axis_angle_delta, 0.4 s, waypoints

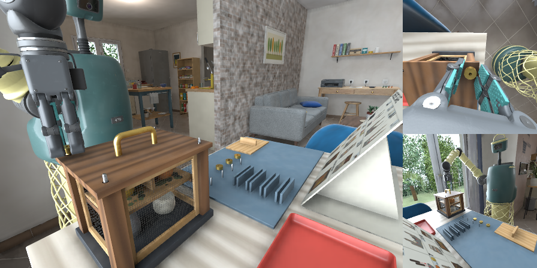R 580 -382 217, 0 -1 -100, -89 46 -1, 33. Base. Camera 970 -546 328, -49 82 -29, 86 50 -3

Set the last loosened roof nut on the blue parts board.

position: -0.1 0.1 0.0; rotation: 0.00 0.01 1.00 24.1; gripper: 1.2
base: 0.0 0.0 0.0
